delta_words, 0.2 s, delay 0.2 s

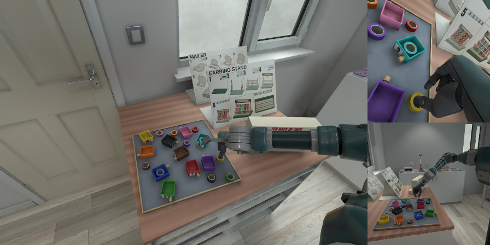R 158 565 434, 0 100 0, 1 0 100, 5, tips 15 33 124, 16 61 125, 6 44 74, -10 41 65, -22 39 60. Base. Head -23 42. Camera 1431, 0 67 74, 100 0 0

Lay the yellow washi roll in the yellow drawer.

R down 18 close 5t500506500i500493500m500499500r500500500l501500500
